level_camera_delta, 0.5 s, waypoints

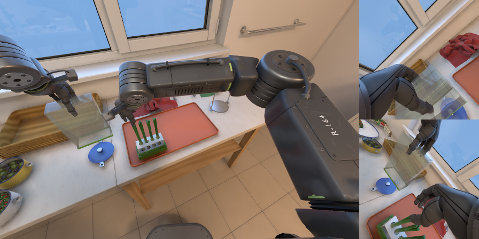R -168 327 300, 0 100 0, -72 0 70, 22, tips 12 21 105, 20 56 105, 6 56 106, -8 34 55, -18 32 50. L -336 276 318, 0 100 0, 48 0 -88, 52, tips 13 -2 105, 18 -66 105, 4 -67 105, -10 -66 102, -23 -72 92. Base. Head -3 47. Camera 532, 0 73 68, 100 0 0

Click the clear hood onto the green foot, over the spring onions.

R500488500500500500499t499500500m500500500r500500500l500500500 L500500500500500500485t500488501i500507499m500502500r501503500 B500500500
